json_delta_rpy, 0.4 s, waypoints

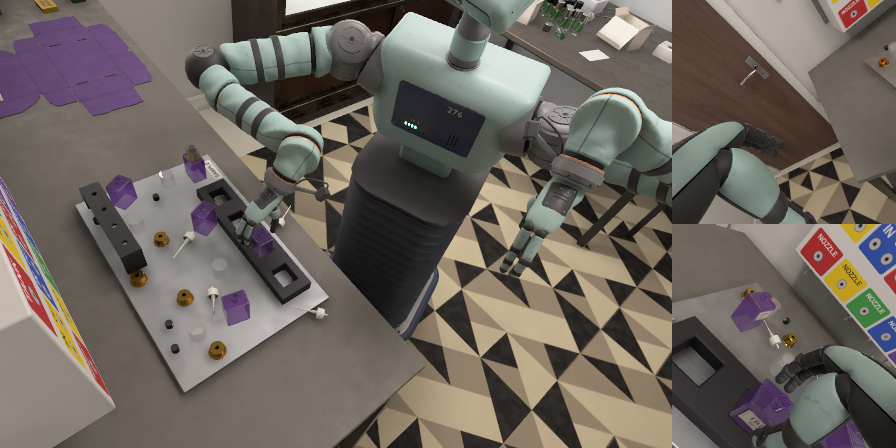R 475 -193 75, 1 1 -100, 94 -35 0, 48, tips 12 9 105, 20 69 106, 5 70 105. L 414 227 311, 0 0 -100, -100 0 0, 81, tips 13 10 103, 18 -89 104, 3 -90 105. Base. Camera 905 119 784, -60 -22 -77, -49 86 14

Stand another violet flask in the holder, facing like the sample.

{"right": {"position": {"x": 33.4, "y": 11.2, "z": 36.8}, "rotation": {"roll": 0.0, "pitch": 0.1, "yaw": 18.0}, "grip": 0.61, "thumb": {"thumb_x": 0.1, "thumb_y": -0.9, "thumb_z": 0.0}, "index": {"index_x": 0.0, "index_y": 0.8, "index_z": 0.0}, "middle": {"middle_x": 0.0, "middle_y": 0.9, "middle_z": 0.0}}, "left": {"position": {"x": -0.3, "y": 0.4, "z": 0.1}}, "base": {"forward": 0.2, "left": 0.1, "turn_left": 0.0}}
